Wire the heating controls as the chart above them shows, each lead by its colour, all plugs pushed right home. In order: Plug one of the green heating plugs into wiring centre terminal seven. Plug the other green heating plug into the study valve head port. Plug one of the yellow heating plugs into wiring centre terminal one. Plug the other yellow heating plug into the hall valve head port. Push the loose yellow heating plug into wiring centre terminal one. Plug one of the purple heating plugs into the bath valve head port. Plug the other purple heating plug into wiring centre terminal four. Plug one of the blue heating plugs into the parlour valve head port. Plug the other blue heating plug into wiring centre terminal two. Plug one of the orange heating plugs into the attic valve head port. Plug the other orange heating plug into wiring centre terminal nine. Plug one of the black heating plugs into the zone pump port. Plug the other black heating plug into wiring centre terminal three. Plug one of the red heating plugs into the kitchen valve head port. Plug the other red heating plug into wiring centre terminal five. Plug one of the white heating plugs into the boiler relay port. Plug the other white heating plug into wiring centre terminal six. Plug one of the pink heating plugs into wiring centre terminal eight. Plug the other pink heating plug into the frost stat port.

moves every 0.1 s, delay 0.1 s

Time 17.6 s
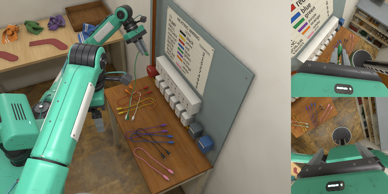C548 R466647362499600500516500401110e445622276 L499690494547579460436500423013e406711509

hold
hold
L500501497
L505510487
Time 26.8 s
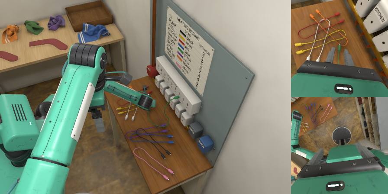C548 R466647362499600500516500401110e444623276 L502803504507579561599500489030e413742504

L504533501
L502520500
hold
hold
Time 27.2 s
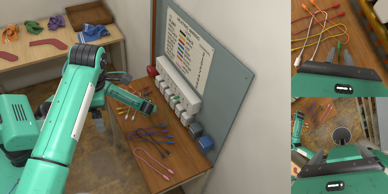C548 R466647362499600500516500401110e444623276 L504815505507579561599500488030e415748501

hold
hold
L499507507500497500497
L499515515500495500500
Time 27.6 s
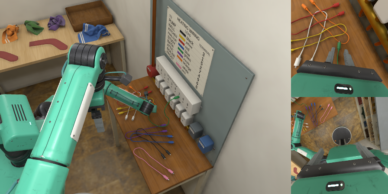C548 R466647362499600500516500401110e444623276 L504816507506579561599500490027e416748501

L500519516500496500500
L500518512500497500500
L499516507
L499512504
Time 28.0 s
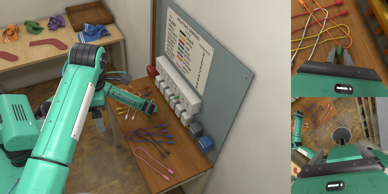C548 R466647362499600500516500401110e444623276 L504824512503579561600500495027e417751500

L499507501
hold
L500502499500500500473
hold
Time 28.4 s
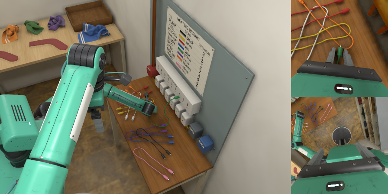C548 R466647362499600500516501401110e444623277 L504825513504579561600499495024e417752499

hold
hold
hold
hold
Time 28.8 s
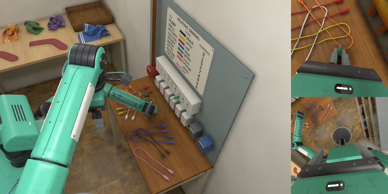C548 R466647362499600500516500401110e444623277 L505825513504579561600499495013e417752499

L494486498
L491471495500502500500e490483510
L489456491500505500500
L487452486500508500500
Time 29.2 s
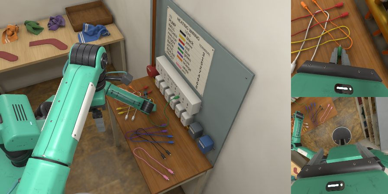C548 R466647362499600500516500401110e444623277 L502816511506579561600500491013e413746503

L489451481500512500500
L491455479500516500500
L495464478500518500500
L499474478500519500500
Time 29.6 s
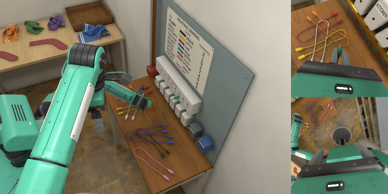C548 R466647362499600500516500401110e444623276 L498798503519579559596499471013e404738507

L504483478500519500500
L506489479501519500500
L508493478500519500500
L508495479500519500500
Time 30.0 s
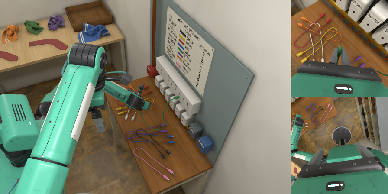C548 R466647362499600500516500401110e444623276 L500794495532578553586500448013e402735508

L509496480500519500500
L509496480500519500500e499494501
L509496479500519500500
L510495480500519499500
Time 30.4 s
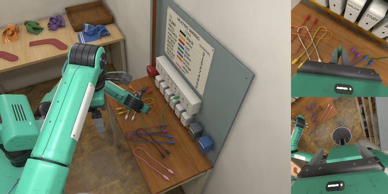C548 R466647362499600500516500401110e444623276 L505792486546579541566500425013e400733509

L515495483500519499500
L523495488500518500500
L534496497500514500500
L540497506500509500500
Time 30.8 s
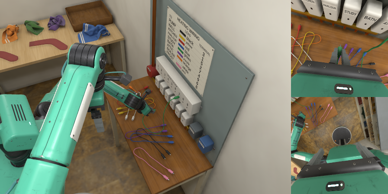C548 R466647362499600500516500401110e444623276 L514791482555578528546500411013e403734508

L539498511
L532498512500502500500
L518498507
hold
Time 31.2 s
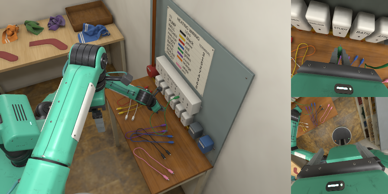C548 R466647362499600500516500401110e444623276 L528791486556579526541500409013e410736506

hold
hold
hold
hold
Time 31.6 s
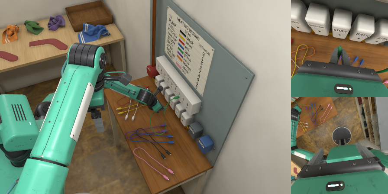C548 R466647362499600500516500401110e444623276 L528791486556578526542500409013e411737506

hold
hold
L504497504500500499500
L510497509
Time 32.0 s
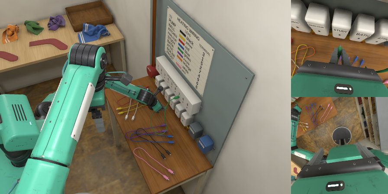C548 R466647362499600500516500401110e444623276 L528791487557578526542500409013e411737506

L512497511501500498500
L512497509e508499498
L510497507
L508497504
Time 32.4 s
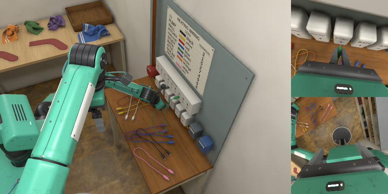C548 R466647362499600500516500401110e444623276 L533790491558577526542500409013e413737505

L507498503
L507499503
L509499504
L510499505
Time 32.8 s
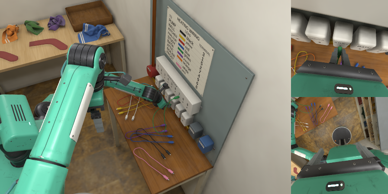C548 R465647361499600500516501401110e444623277 L536790492557578526541500409013e416737504

L509501505502499496500
L506502503503499494500
hold
hold
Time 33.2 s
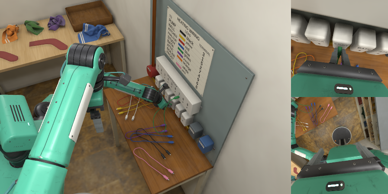C548 R465647361499600500516501401110e445623277 L537790493560575528542500409013e416738504

hold
L506501503501500498500
hold
L505501503
L502500501499500501500
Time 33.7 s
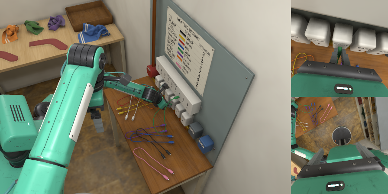C548 R466647361499600500516500401110e445623277 L537790493560575528542500409013e416738504

L498499499498500503500
L498499498499499503500
L498499498
hold
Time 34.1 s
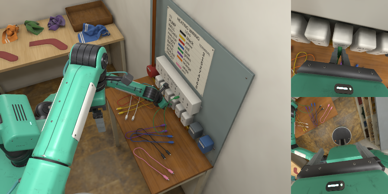C548 R467647362499600500516500401110e445623277 L537790493557577527543500410013e416737504

hold
hold
hold
L499499499
L500499499500500500517
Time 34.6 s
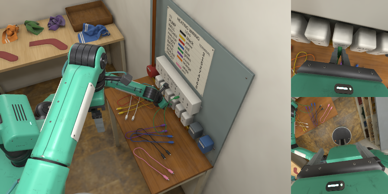C548 R466647362499600500516500401110e444623276 L537790493558577527542500409013e416738504

hold
hold
hold
hold
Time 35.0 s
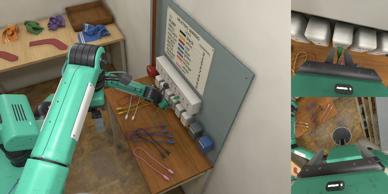C548 R466647362499600500516500401110e444623276 L537790493558577527543500409030e416738504

L499498499
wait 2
L486492493
L471485486
L459484481
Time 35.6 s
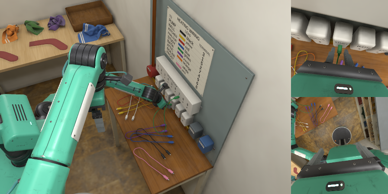C548 R466647362499600500516500401110e444623276 L531787490558577527543500410030e412736506

L453488478
L449493476e468485509
L448496475
L447497475
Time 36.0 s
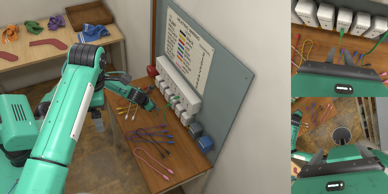C548 R466647362499600500516500401110e444623276 L514784482558577527542500409030e402732509

L447497475
L447497476500501501500
L448497477499504502500
L453498482499509502500
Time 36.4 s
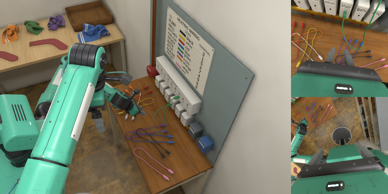C548 R466647362499600500516500401110e444623276 L492783472558577526541500409030e388725511

L461498490499514502500
L474499499500518501500
L486499505500519500500
L493500509500520500500
